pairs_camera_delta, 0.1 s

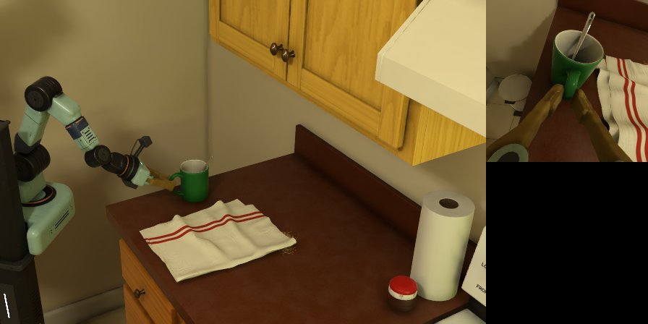R -205 56 1902, 73 31 60, 45 45 -77, 13. Camera 1962, 2 -87 -49

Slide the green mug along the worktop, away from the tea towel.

position x=+4 y=-2 z=+2 rotation rx=+0.0 ry=+0.0 rz=+0.0 grip=-13
